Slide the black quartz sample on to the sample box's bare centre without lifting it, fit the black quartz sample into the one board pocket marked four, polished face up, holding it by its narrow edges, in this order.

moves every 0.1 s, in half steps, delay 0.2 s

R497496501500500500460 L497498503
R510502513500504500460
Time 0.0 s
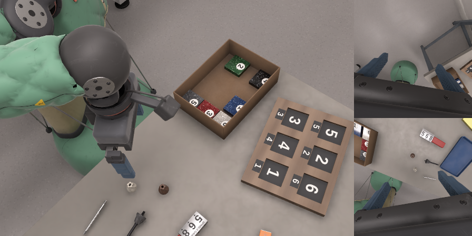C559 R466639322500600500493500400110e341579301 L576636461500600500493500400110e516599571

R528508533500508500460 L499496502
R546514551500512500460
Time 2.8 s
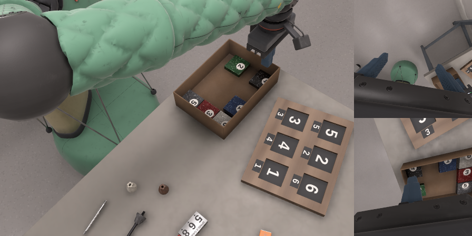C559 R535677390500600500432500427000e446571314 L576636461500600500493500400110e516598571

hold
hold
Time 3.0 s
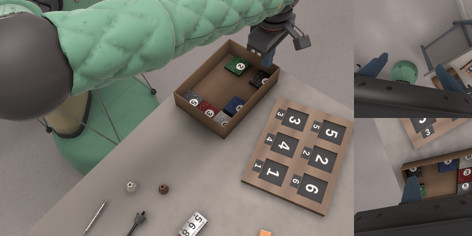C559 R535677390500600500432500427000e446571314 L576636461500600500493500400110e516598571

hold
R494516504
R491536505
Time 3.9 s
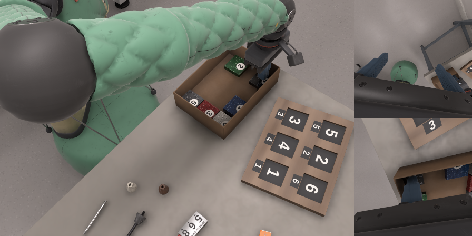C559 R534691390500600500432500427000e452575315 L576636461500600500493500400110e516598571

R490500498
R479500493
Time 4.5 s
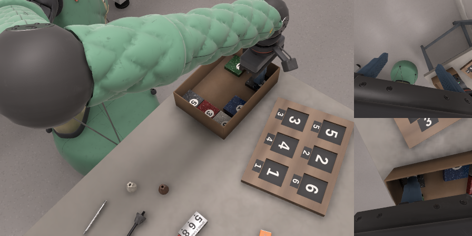C559 R529693389500600500432500427000e448576311 L576636461500600500493500400110e516598571

R462502487
R471502492
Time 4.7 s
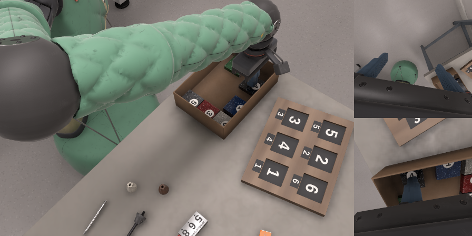C559 R525693387500600500432500427000e444577308 L576636461500600500493500400110e516598571

R480502502
R481502509
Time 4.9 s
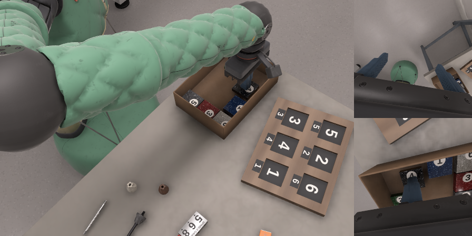C559 R522693385501600500432500427000e442577307 L576636461500600500493500400110e516598571

R477502519
R473502524
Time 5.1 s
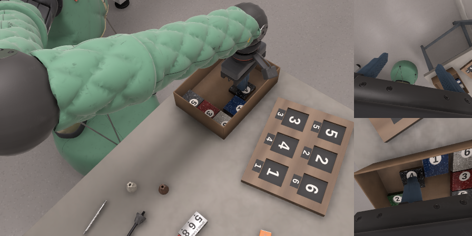C559 R520693386500600500432500427000e441577307 L576636461500600500493500400110e516598571

R476502522
R480502518
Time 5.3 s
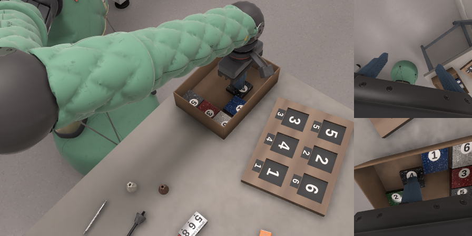C559 R518693388500600500432500427000e441576307 L576636461500600500493500400110e516598571

R480502501
R476502484
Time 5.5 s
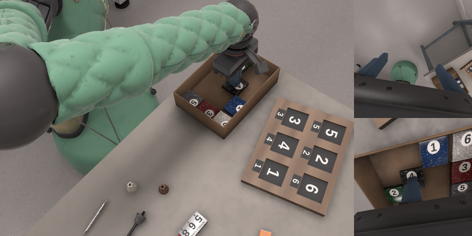C559 R516693389500600500432500427000e441575308 L576636461500600500493500400110e516598571

R475502477
R478502476
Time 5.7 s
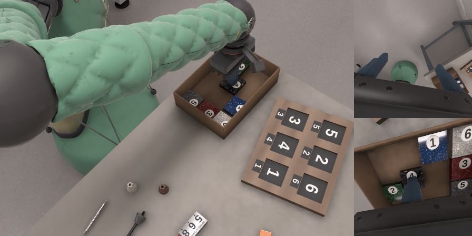C559 R514693389500600500432500427000e439576306 L576636461500600500493500400110e516598571

R485502483
R492500494
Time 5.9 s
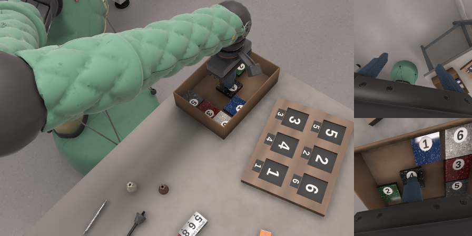C559 R512693386500600500432500427000e435577304 L576636461500600500493500400110e516598571

R496492500495500496500
R496482500491500490540
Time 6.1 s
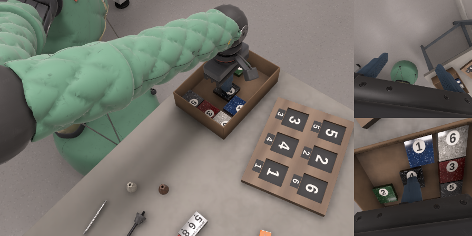C559 R511693385500600500432500427000e435578303 L576636461500600500493500400110e516598571

R496476500483500482540
R497476501479500478540
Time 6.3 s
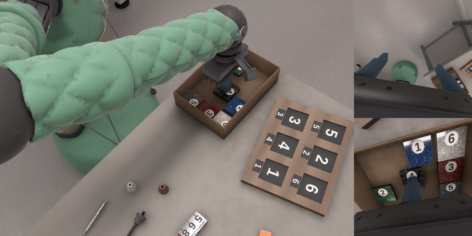C559 R510692385502600498432500427000e433576304 L576636461500600500493500400110e516598571

R499478502476500475540e517460537
R502482501476500475540e521482524
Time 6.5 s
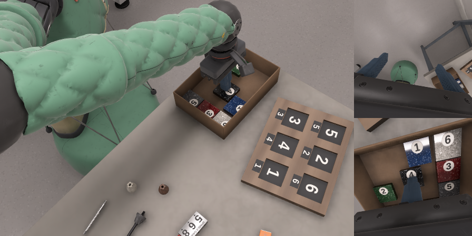C559 R510690384510599491432500427014e433571307 L576636460500600500493500400110e516598571

R503482499476502473524e525500512
R503482497476502473500e529498518
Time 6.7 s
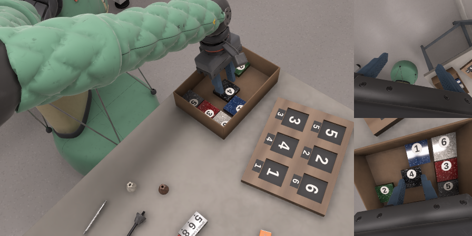C559 R510688385519597483432500427054e434568310 L576636461500600500493500400110e516598571

R503486497481500479500e530504512
R502488501485500485500e529522499
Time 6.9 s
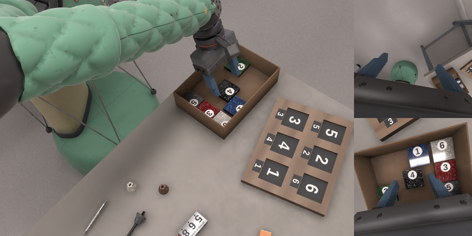C559 R511686384528593474431501427068e435567311 L576636461500600500493500400110e516598571

R499492502490500492500e522522494
Re515510500
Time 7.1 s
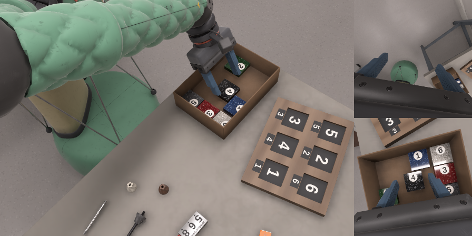C559 R511685384534588468432500427068e437569310 L576636461500600500493500400110e516598571

hold
hold
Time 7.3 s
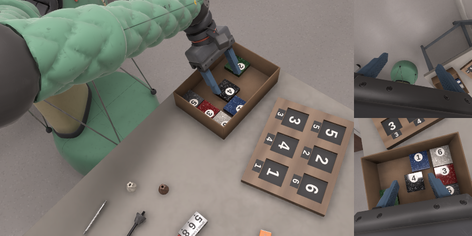C559 R512685384537586466432500427068e438570310 L576636461500600500493500400110e516598571

hold
R499498502
hold
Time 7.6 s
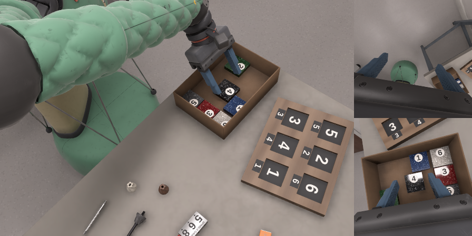C559 R512685384537586465432500427068e438570310 L576636461500600500493500400110e516598571

hold
hold
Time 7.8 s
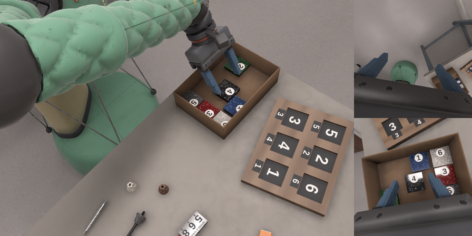C559 R512685384536586465432500427068e438570310 L576636461500600500493500400110e516598571

R498518504
R498538504
R499538502
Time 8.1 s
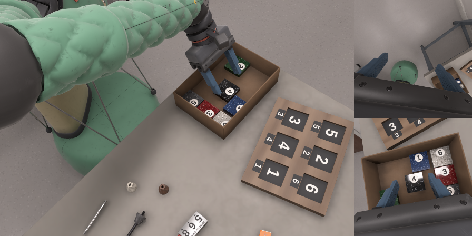C559 R512685384536586465432500427068e438570310 L576636461500600500493500400110e516598571

R499524502
R497510501
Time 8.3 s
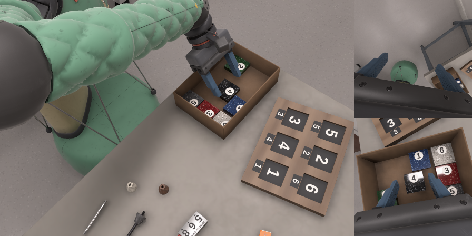C559 R512690384536586465431500427068e443572311 L576636461500600500493500400110e516598571

hold
hold
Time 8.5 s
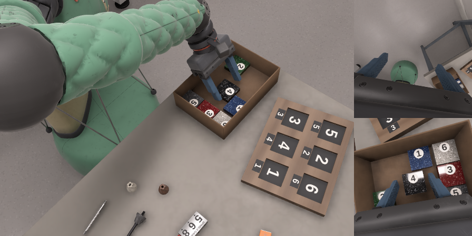C559 R512693384536587465431500427068e444573311 L576636461500600500493500400110e516598571

R499496502500500500460
R499496502500500500460
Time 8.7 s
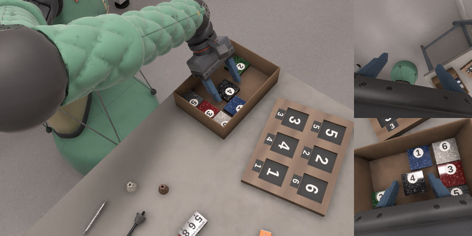C559 R512693384536586465431500427068e444573311 L576636461500600500493500400110e516598571

R499496502500500500460
R499496502500500500460
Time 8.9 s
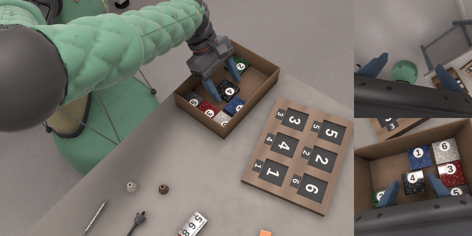C559 R512693384536587465431500427068e444573311 L576636461500600500493500400110e516598571

R497498501501500498490
R497498503501500498490
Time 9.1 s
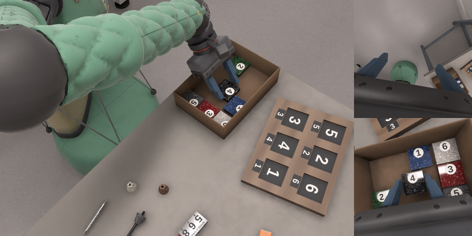C559 R512693384536587466431500427049e444573311 L576636461500600500493500400110e516598571

R497498503500500500490
hold
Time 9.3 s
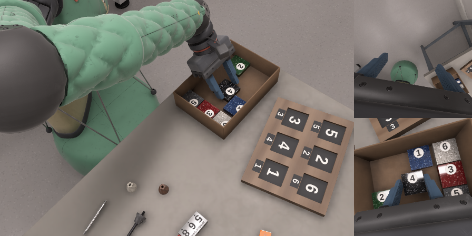C559 R512693384537586466432500427049e444573311 L576636461500600500493500400110e516598571

hold
hold
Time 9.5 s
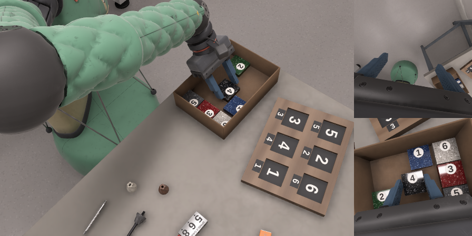C559 R512693384537587466432500427049e444573311 L576636461500600500493500400110e516598571

hold
R499474502
R500448500
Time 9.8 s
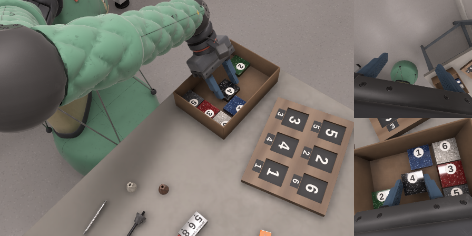C559 R512693384537587466432500427049e444573311 L576636461500600500493500400110e516598571

R503424493502496501500
R512414481504490502500
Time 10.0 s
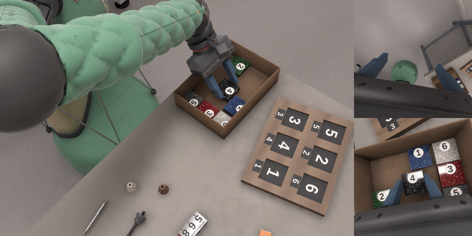C559 R512690384537587466432500427049e440571310 L576636461500600500493500400110e516598571

R531434456504488500500
R549462434504486500500
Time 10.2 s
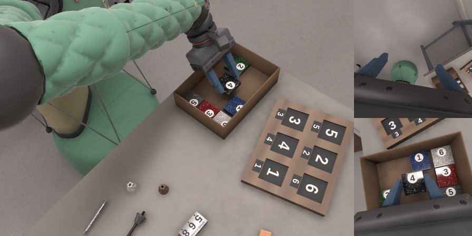C559 R513681383537587468433501425049e431570307 L576636461500600500493500400110e516598571

R558484422504486500500e462558450
R558494422504488500500e474558457
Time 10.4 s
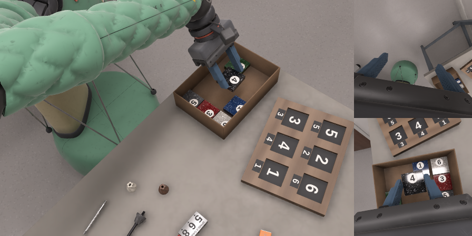C559 R517675377539588471437502422049e423574301 L575635461500600500493500400110e516598571

R558496422504488500500e480552464
R557496424504486500500e484548470
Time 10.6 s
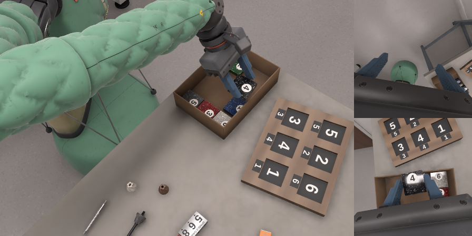C559 R523675368540588475441504419049e419581296 L576636460500600500493500400110e516599571

R558498422504486500500e491544475
R555508425504488500500e501542481
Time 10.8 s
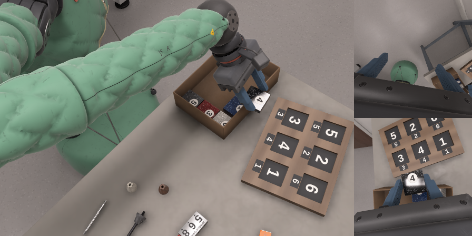C559 R530675359540589479445505416049e416586292 L576636461500600500493500400110e516598571

R544534440504490502500
R529558460502494501500
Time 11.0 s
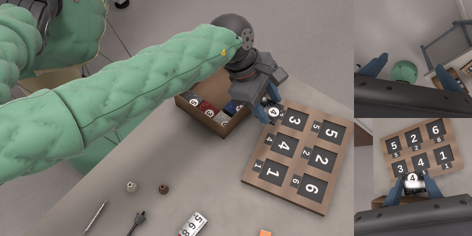C559 R536675351541590483450507414049e414591289 L576636461500600500493500400110e516598571

R515558480
R502540496
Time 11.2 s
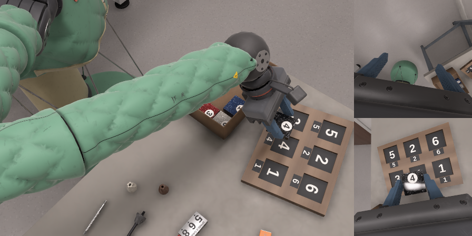C559 R541680345541590486453508412049e416594288 L576636461500600500493500400110e516598571

R497516503
hold
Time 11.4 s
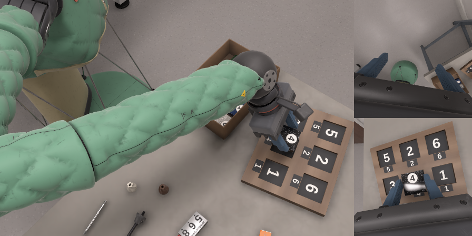C559 R542686343541590486453508412049e417595288 L576636461500600500493500400110e516598571

hold
R497498501
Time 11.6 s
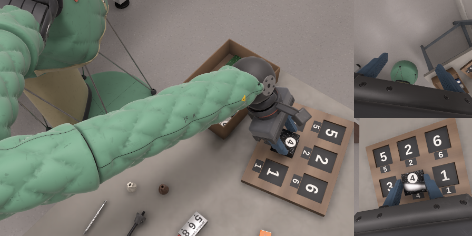C559 R542688343541590486453508412049e417596288 L576636461500600500493500400110e516598571

hold
R499500502
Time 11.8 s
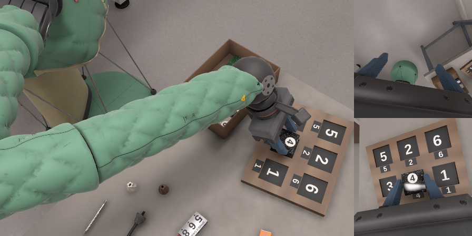C559 R542688343541590486453508412049e417596288 L576636461500600500493500400110e516598571

R499502502500498500500
R498504499
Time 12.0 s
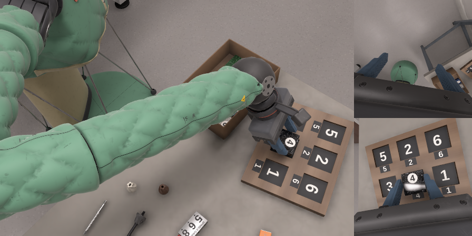C559 R542689343541590486453508412049e418596288 L576636461500600500493500400110e516598571

R498504499
R498502499
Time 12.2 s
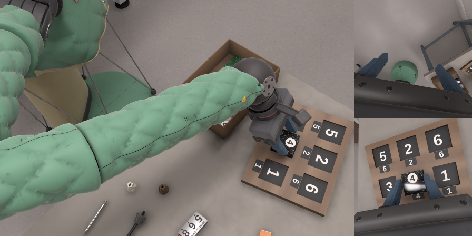C559 R542689343541590487454508412049e418597288 L576636461500600500493500400110e516598571

R501498498498500499500
R500500500492500499500
